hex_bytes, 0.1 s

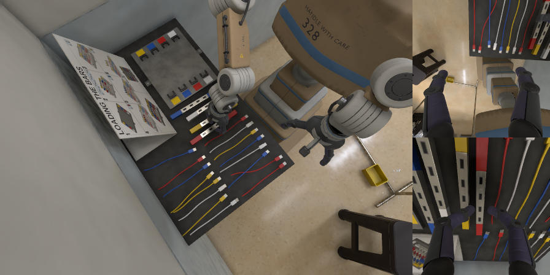R 35 814 256, -7 100 -5, 59 0 -80, 24, tips 0 -21 146, 0 20 147. L 280 611 139, 0 100 0, -66 0 75, 126, tips 0 75 146, 0 -74 147. Base. Camera 860, 0 97 25, 100 0 0

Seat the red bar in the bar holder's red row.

800800800800800800CFB800800800800800800800800800800800800000800800800800800800800800800
